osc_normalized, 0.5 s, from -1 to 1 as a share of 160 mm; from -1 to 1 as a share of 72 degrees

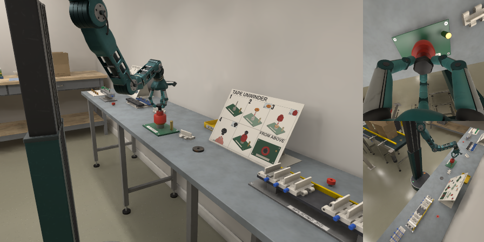R 433 375 150, 0 0 -100, -56 -83 0, 39, tips 0 -28 152, 24 14 152, -24 14 152. Base. Camera 55 -1075 517, 32 90 -30, 94 -33 0

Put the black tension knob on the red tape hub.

[-0.002, 0.001, -0.006, 0.000, -0.001, 0.140, 0.39, 0.000, -0.052, 0.014, 0.061, 0.036, 0.022, -0.067, 0.036, 0.020, 0.000, 0.000, 0.000]
